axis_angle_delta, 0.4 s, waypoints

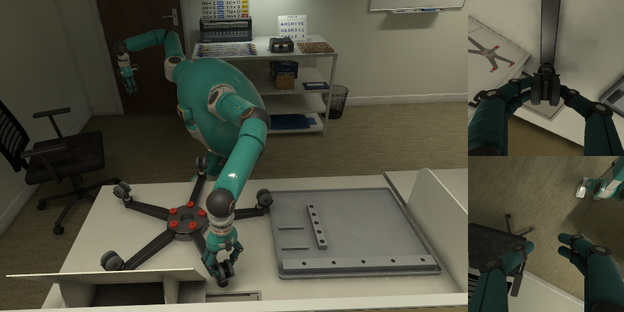R 281 -473 192, 1 0 -100, -18 98 0, 38, tips 0 -28 146, 12 27 147, -12 27 146. L 377 728 95, 3 2 -100, -100 2 -3, 36, tips 0 26 145, 12 -27 146, -12 -27 146. Base. Camera 630 1251 872, -41 -71 -56, -85 52 -3

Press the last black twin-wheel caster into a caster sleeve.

right position: 0.0 0.1 0.0; rotation: -0.79 0.59 0.15 0.1; gripper: 3.8; thumb: 0.0 0.0 0.0; index: 0.0 0.0 0.0; middle: 0.0 0.0 0.0
left position: -0.1 -0.2 -1.8; rotation: -0.52 0.80 -0.30 0.4; gripper: 2.1; thumb: 0.0 -3.8 -1.9; index: 0.0 3.2 -1.2; middle: 0.0 3.1 -1.2
base: 0.0 0.0 0.0
